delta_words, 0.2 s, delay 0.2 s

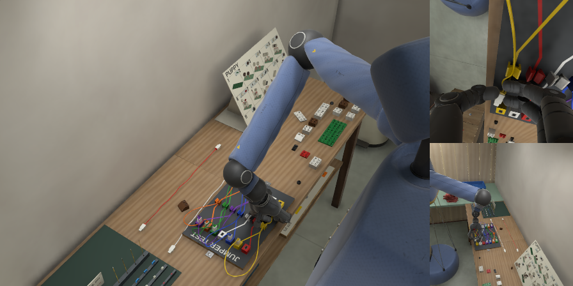R 195 1423 1094, 31 91 29, -87 15 48, 5, tips 0 -15 159, 15 11 158, -15 14 162. Base. Camera 1445, -1 69 72, 100 1 0

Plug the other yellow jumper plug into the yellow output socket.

R right 4 tipaway 0 close 5t500504498i500500501m500494497 B500500500
